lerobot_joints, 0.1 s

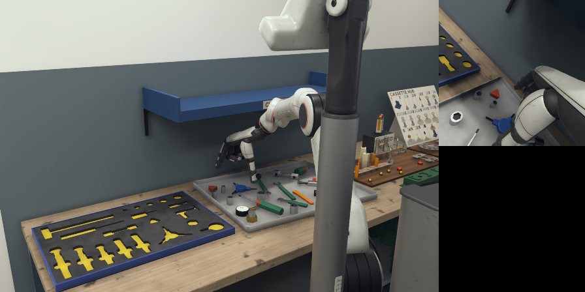R joints 18 27 79 27 57 -82, 765 -86 908, 9 8 -99, 88 45 12, 99, tips 21 -15 175, 22 149 176, 9 62 105, -14 56 92, -30 55 84. Torso joints 344. Base. Camera -508 545 1436, 87 -39 -29, -41 -91 -1
{"j1.pos": 18.1, "j2.pos": 27.2, "j3.pos": 79.3, "j4.pos": 27.4, "j5.pos": 57.0, "j6.pos": -81.8, "grip.pos": 72, "thumb_x.pos": 21.2, "thumb_y.pos": -14.6, "thumb_z.pos": 175.5, "index_x.pos": 21.8, "index_y.pos": 148.6, "index_z.pos": 176.2, "middle_x.pos": 8.7, "middle_y.pos": 61.8, "middle_z.pos": 105.5, "ring_x.pos": -13.9, "ring_y.pos": 55.8, "ring_z.pos": 92.0, "little_x.pos": -30.1, "little_y.pos": 55.3, "little_z.pos": 84.3, "t1.pos": 343.5, "forward.pos": 0.0, "left.pos": 0.0, "turn_left.pos": 0.0}

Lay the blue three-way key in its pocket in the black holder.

{"j1.pos": 18.3, "j2.pos": 27.7, "j3.pos": 78.6, "j4.pos": 27.1, "j5.pos": 58.0, "j6.pos": -82.1, "grip.pos": 58, "thumb_x.pos": 21.3, "thumb_y.pos": 0.2, "thumb_z.pos": 176.7, "index_x.pos": 21.2, "index_y.pos": 137.1, "index_z.pos": 178.4, "middle_x.pos": 8.5, "middle_y.pos": 62.1, "middle_z.pos": 105.3, "ring_x.pos": -14.0, "ring_y.pos": 56.6, "ring_z.pos": 93.1, "little_x.pos": -29.5, "little_y.pos": 55.5, "little_z.pos": 84.3, "t1.pos": 343.5, "forward.pos": 0.0, "left.pos": 0.0, "turn_left.pos": 0.0}
